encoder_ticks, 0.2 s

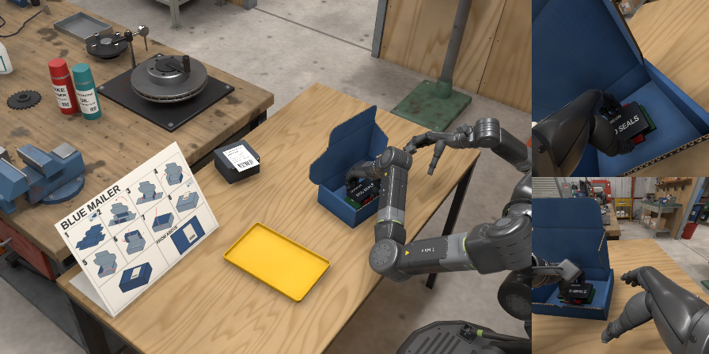R joints 16 34 -20 136 23 -79 74, 433 -138 932, 25 56 -79, 94 -33 7, 96, tips 15 -13 123, 21 105 124, 4 106 126, -13 107 122, -28 105 102. L joints 49 11 -53 94 16 -87 47, 529 6 846, 0 0 -100, -99 11 0, 56, tips 15 -9 124, 21 -80 125, 4 -80 125, -13 -80 122, -28 -75 109. Torso joints 282. Base. Camera -117 1184 2093, 50 -54 -68, -74 -67 0
2236,2436,1819,3600,2307,1150,2886,96,15,-13,123,21,105,124,4,106,126,-13,107,122,-28,105,102,2600,2177,1446,3118,2233,1057,2588,56,15,-9,124,21,-80,125,4,-80,125,-13,-80,122,-28,-75,109,282,0,0,2048

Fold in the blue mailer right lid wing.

2235,2436,1819,3600,2306,1151,2886,96,15,-12,124,21,105,125,4,106,126,-12,107,122,-28,105,102,2633,2171,1468,3150,2257,996,2579,60,15,-8,124,21,-83,125,4,-83,125,-13,-82,122,-28,-79,109,282,0,0,2048
